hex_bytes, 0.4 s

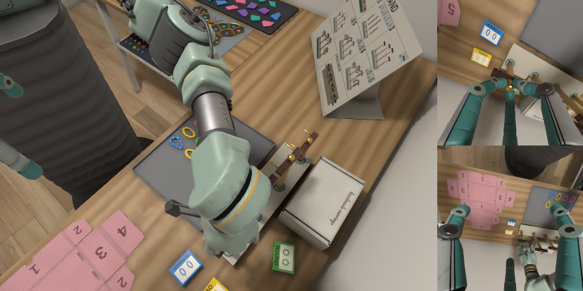R -290 254 167, 0 100 0, 87 0 50, 142, tips 0 -82 147, 71 41 147, -71 41 147. L 1 516 108, 0 100 0, -30 0 95, 11, tips 0 13 146, 12 -7 147, -12 -7 146. Base. Camera 690, -3 86 52, 100 3 0

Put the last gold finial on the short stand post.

8008008008008008000008008008008008008008008008007FF80183C800800800FFF800800800800800800800800800800800800
